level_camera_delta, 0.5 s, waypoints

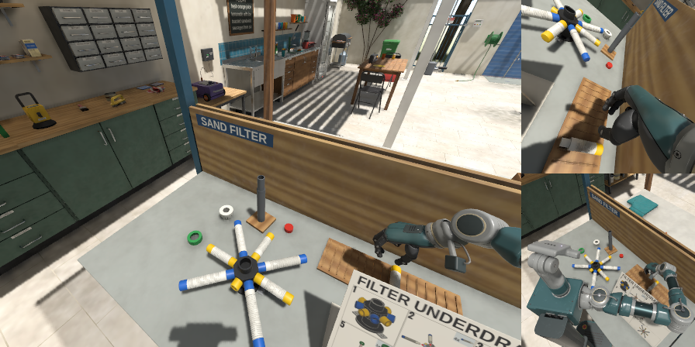R 366 547 322, 2 100 -2, -73 3 68, 29, tips 14 25 124, 24 69 125, 6 69 125, -10 40 66, -21 39 59. Base. Camera 684, 0 61 79, 100 0 0

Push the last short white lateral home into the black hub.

R551565478503476503501t500500500i500500500m500500500r500500499l500500500 B500500500
